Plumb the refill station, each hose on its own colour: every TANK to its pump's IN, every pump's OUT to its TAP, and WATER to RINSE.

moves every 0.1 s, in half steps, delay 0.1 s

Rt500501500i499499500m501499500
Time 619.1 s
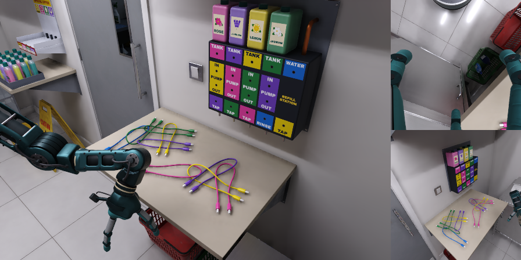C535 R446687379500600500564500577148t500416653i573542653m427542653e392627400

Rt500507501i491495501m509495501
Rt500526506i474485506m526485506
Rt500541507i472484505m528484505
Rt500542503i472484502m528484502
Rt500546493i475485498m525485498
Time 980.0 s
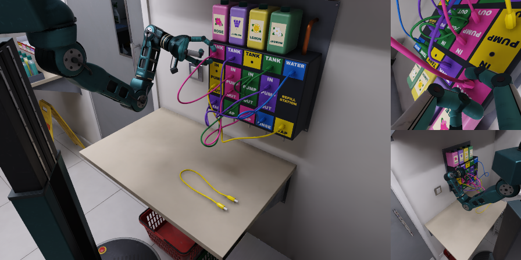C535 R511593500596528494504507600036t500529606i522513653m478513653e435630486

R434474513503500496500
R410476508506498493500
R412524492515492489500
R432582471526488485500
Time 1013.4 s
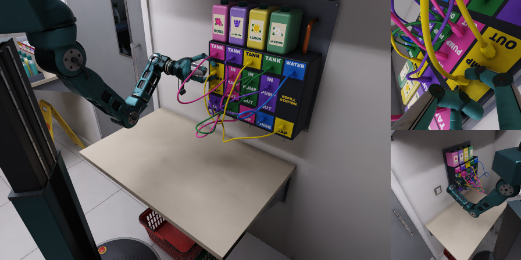C535 R515610504600509500499511599037t500529606i522513651m478513646e428641474

Ri492496500
R500498498i491495499m499500500
Ri491495498m500500499
Ri493496496
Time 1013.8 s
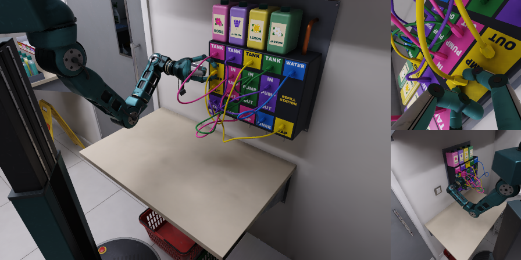C535 R515611504600509499500511599032t500529606i518510653m480512649e428641474

Ri495497495
R500498498i497498495
R497502493i498499495
R492508488500500502500i499499496
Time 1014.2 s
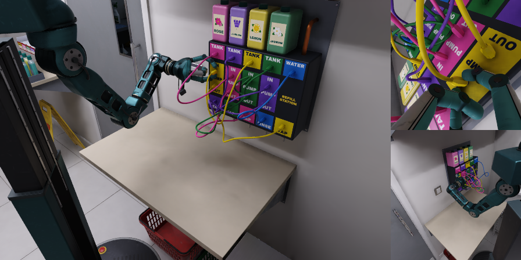C535 R515611504600509499500511599032t500529606i518510651m480511648e428641474

R487510485i500500498
R485508485500500500500i502501503
R485506485505502495500i503502505
R486506487510504490500i501501504m500500502
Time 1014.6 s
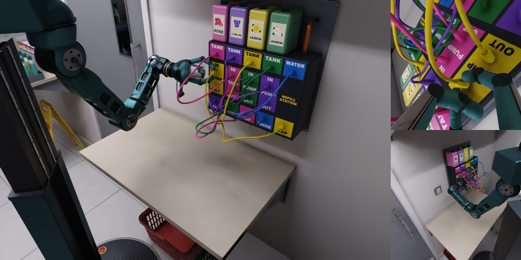C535 R513612501600509499500510599032t500529606i518511650m480511648e426644471

R486506489515504487500m501500503
R486506491515502487500m501499503
R491502494510502492500m501499502
hold
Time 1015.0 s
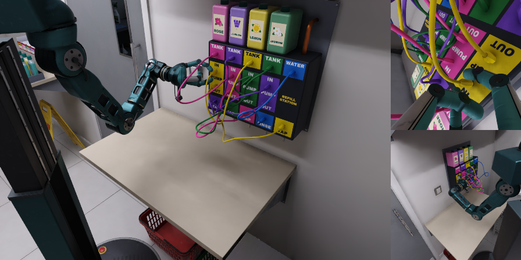C535 R510613499600501498502501600033t500529606i519511652m480511651e423646468

hold
R500500500
hold
R505500497
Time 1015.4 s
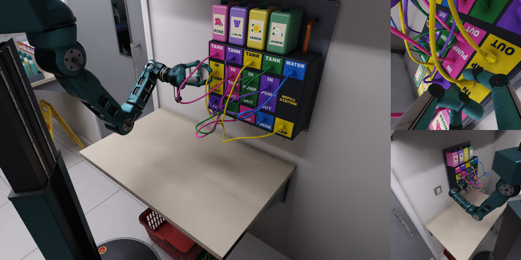C535 R510613498600501497503500600032t500529606i519511652m481511652e423645468

R507498495
R507498495
hold
hold
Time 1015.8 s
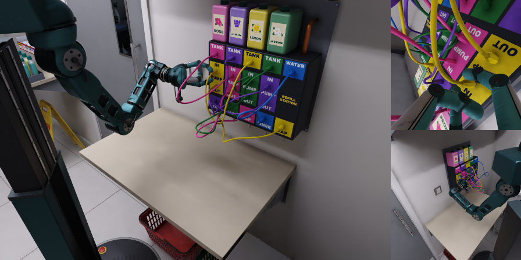C535 R511613498600501497503500600032t500529606i519511652m481511652e424645468

hold
Ri492495500m509495500
Ri478487487m521488488
Ri477487486m522487487
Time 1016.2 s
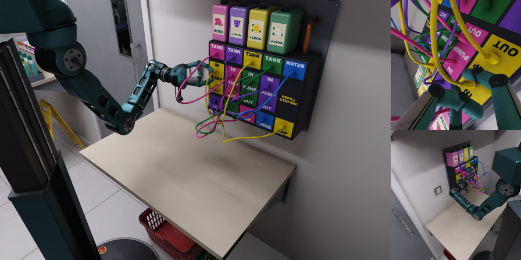C535 R511613498600501497503500600026t500529606i515509652m485508652e424645468

Ri483490487m518490487
hold
hold
hold
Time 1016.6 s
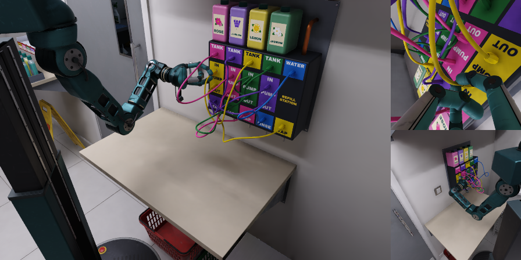C535 R511613498600501497503500600016t500529606i508505648m491505648e424645468

hold
hold
R500498502
R503496507
R506496511500498500500
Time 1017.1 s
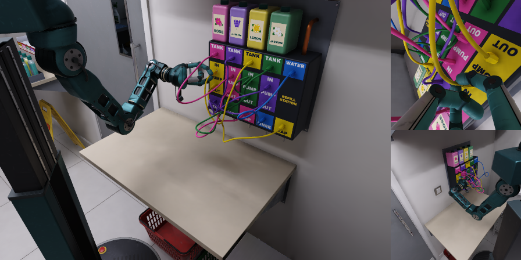C535 R511613498600501497503500600016t500529606i508505648m491505648e424645469

R509498516
R510502519m521488484
R512502521i480488485m521488483
R512504521i479488483
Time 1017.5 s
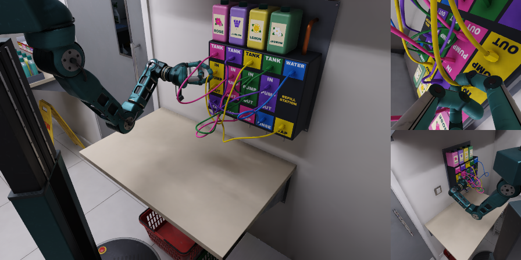C535 R512612499600500497503500600015t500529606i508504647m492505647e425644470

R512504519
Ri480488484
hold
R513502517m520488485
R519504525498496502500
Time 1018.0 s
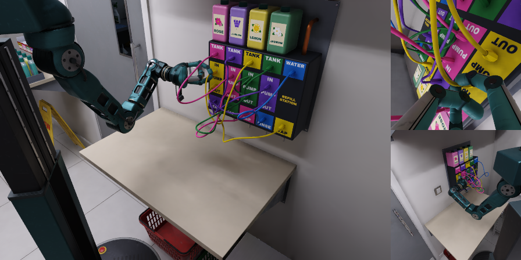C535 R512612499600500497503500600015t500529606i508504646m492505646e425644470

R524504532
R526506534
R526506534
R522508531
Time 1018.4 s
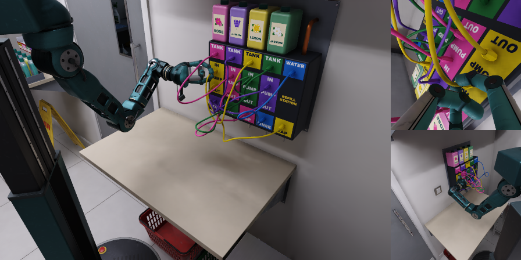C535 R513612500600500498502500600015t500529606i507504645m492505646e426643471

hold
hold
R512506519
R504504509
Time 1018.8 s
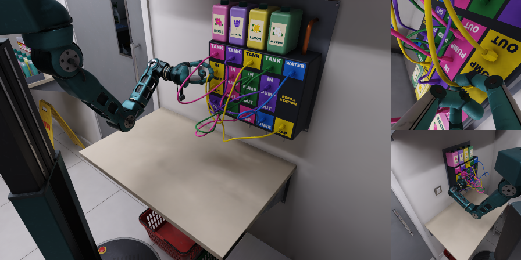C535 R513612500600500498502500600015t500529606i507504646m492505646e426643471

R502502502500500500500
R496500497
R495500493
R495498493500502500500
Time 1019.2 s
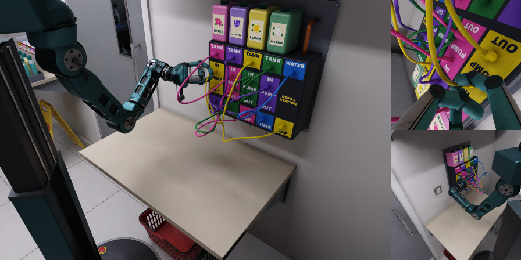C535 R512612500600500499501500600015t500529606i508504646m492505646e425645469

R497498493
hold
hold
hold
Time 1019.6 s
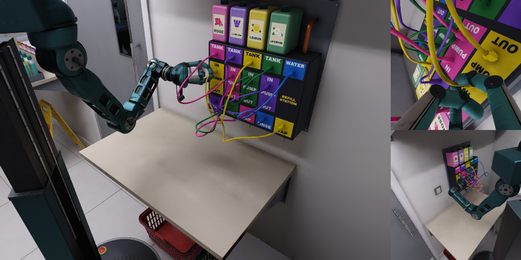C535 R512612500600500498502500600015t500529606i508504646m492505646e425645470

R498498498
hold
hold
hold
hold
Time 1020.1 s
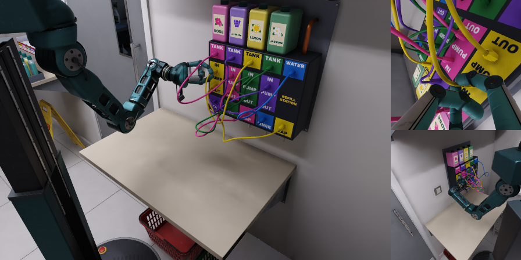C535 R512612500600500498502500600015t500529606i508504646m492505646e425644470

R495498493
R494498491
hold
hold
R494498491
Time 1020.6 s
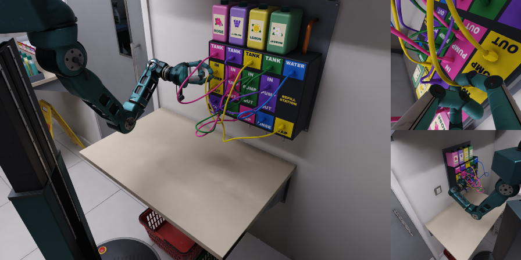C535 R512612500600500498502500600015t500529606i508504646m492505647e425645469

hold
Ri499499503m501500503
Ri514508506m486508506
hold
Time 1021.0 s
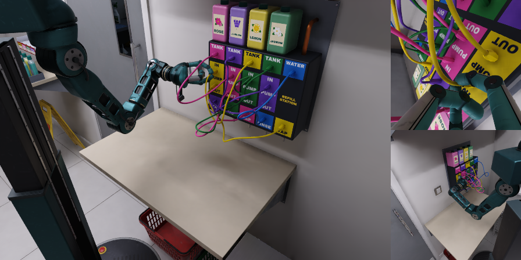C535 R512612499600500498502500600016t500529606i508505648m491505648e425645469

hold
hold
R502502502500498500500i502501500
hold
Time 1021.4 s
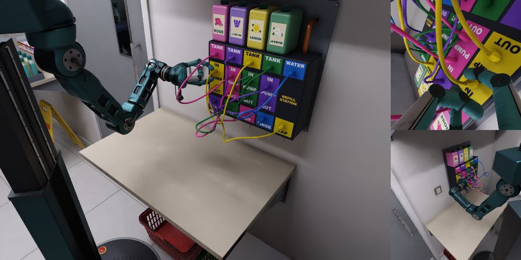C535 R511612498600500497503500600036t500529606i521512653m478513653e424645469

R500500502
hold
hold
hold
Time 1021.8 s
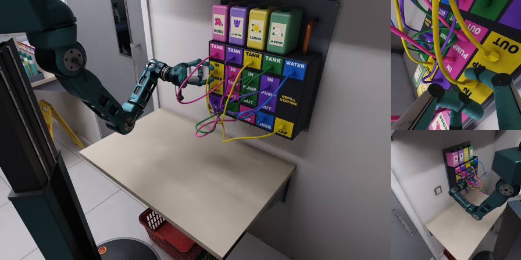C535 R511612499600500498502500600037t500529606i522513652m478513653e424645469

hold
R500500500
R498500500
R487500501
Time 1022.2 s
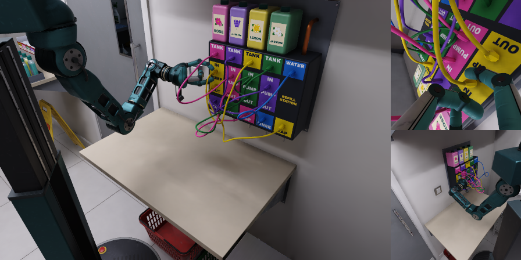C535 R512612499600500498502500600037t500529606i522513652m478513653e424645469

R472498506498502500500
R443496506496504497500
R420492502497504495500
R404482500497504493500
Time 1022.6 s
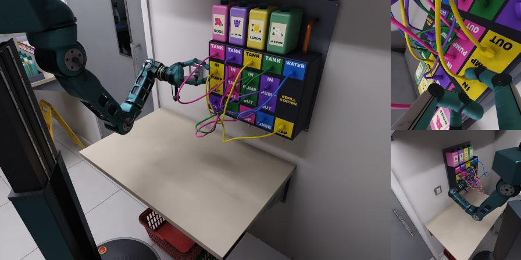C535 R503611499600499497503501600037t500529606i522513652m478513653e419646468

R401468506497504495500
R405460523498500500500
R416458540502496502500
R428464542504496503500
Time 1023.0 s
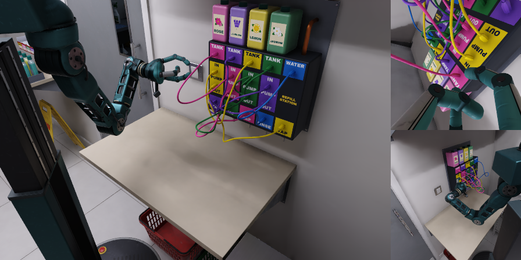C535 R484605502600497496504502600037t500529606i522513652m478513653e412646472

R438472532504498503500
R455482519504500503500
R473488511504500503500
R489494504
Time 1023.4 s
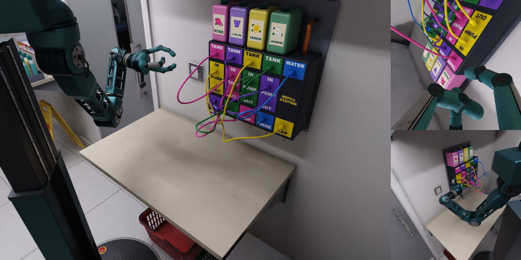C535 R472600508600500497503500600037t500529606i522513652m478513653e409643478

hold
hold
hold
hold
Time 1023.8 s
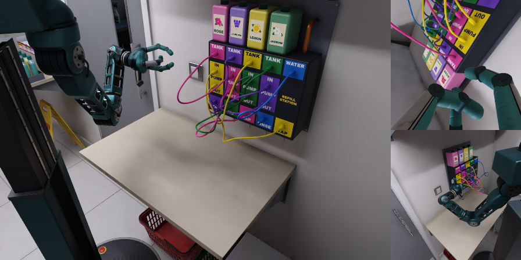C535 R471599508600500498502499600037t500529606i522513652m478513653e408643478

hold
hold
hold
hold
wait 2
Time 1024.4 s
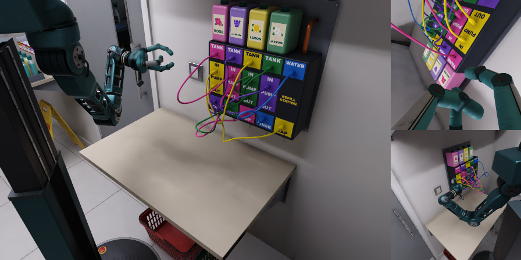C535 R471599508600500498502499600037t500529606i522513652m478513653e408643478

hold
hold
hold
hold
hold
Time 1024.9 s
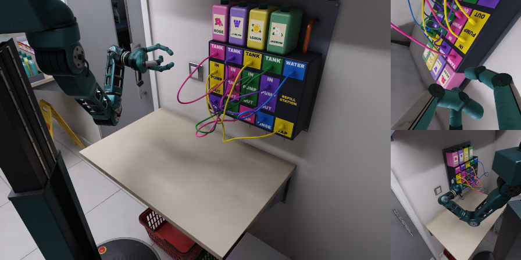C535 R471599508600500498502499600037t500529606i522513652m478513653e408643478

done
